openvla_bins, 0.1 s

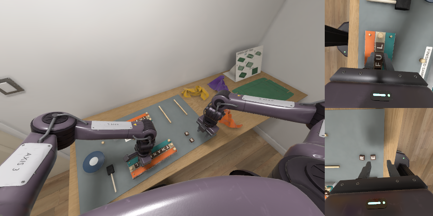R 246 155 689, 0 64 77, 55 64 -54, 47. L -124 308 649, -22 72 66, -50 -66 55, 25. Base. Head -14 50. Camera 1576, 0 -64 -77

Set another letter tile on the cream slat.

128 128 128 128 128 128 108 127 129 129 128 128 128 0 128 128 128 128 128
